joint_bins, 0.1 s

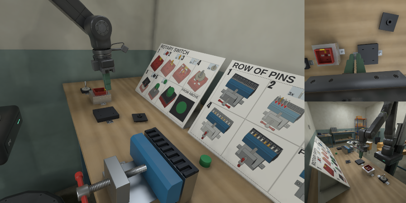R joints -11 30 101 -1 43 7, 503 17 107, 11 1 -99, 8 -100 0, 5. Torso joints 484. Camera 372 -630 351, 43 80 -42, 90 -44 8

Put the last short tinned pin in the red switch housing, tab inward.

117 127 131 125 127 141 1 128
